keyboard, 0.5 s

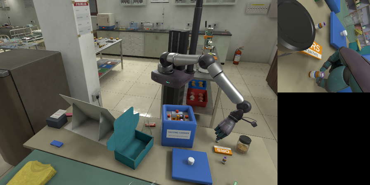R 489 749 795, -32 91 25, -62 0 -78, 6, tips 15 30 125, 16 59 126, 6 44 74, -10 40 66, -22 39 59. Base. Camera 793, -1 47 88, 100 1 0

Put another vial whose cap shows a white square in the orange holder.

> a1 r21 x6 thumb 2 8 -3 index 1 -6 -3 middle 0 0 -4 ring 0 0 -4 little 1 1 -4
